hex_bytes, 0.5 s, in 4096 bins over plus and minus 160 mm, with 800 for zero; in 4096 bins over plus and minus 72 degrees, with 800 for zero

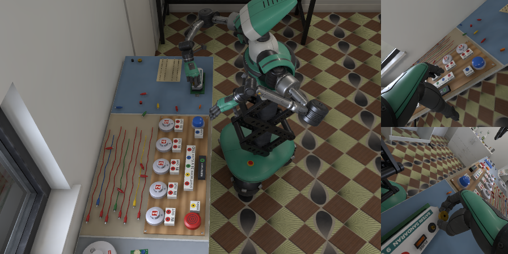R -26 1494 1584, 0 100 1, 31 1 -95, 17, tips 15 31 124, 24 61 125, 6 65 125, -9 40 58, -21 40 53. L 113 1318 1176, 0 100 0, 100 0 -5, 96, tips 15 12 123, 21 -106 124, 4 -106 125, -13 -107 122, -28 -104 102. Base. Camera 1563, -3 77 64, 100 4 0

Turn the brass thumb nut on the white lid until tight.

8118158027FA809D4FF928008008008008008008008008007F480C7F37FC80E7F3800800800800800800000800800800800800800800800800800800800800800800800800800
